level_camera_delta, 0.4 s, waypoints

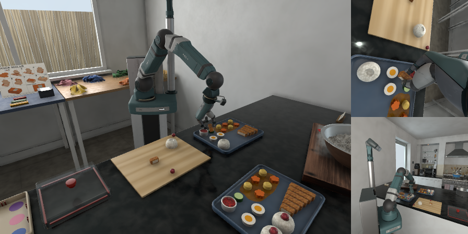R 163 446 862, 47 86 19, -88 47 3, 6, tips 15 31 124, 16 61 126, 7 43 69. Base. Camera 523, -1 42 91, 100 1 0

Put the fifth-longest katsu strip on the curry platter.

R621503505497443485494t500506499i501494498m500500500 B500500500
